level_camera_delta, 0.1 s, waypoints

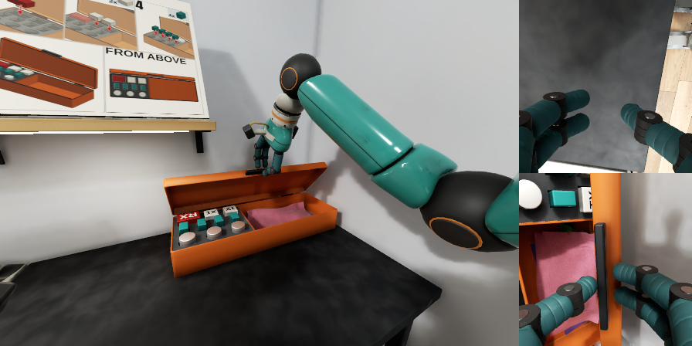R 13 107 462, -25 82 52, -35 -58 74, 13, tips 0 -16 145, 12 14 146, -12 15 146. L -250 228 67, -5 99 11, 41 13 -90, 26, tips 0 22 145, 12 -22 146, -12 -21 146. Base. Head -25 15. Camera 329, 0 26 97, 100 0 0

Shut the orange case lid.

R508514483503500501499t500501499i500500500m500499501 L500500500501500500501t500500500i500500500m500500500 B500500500 E501502
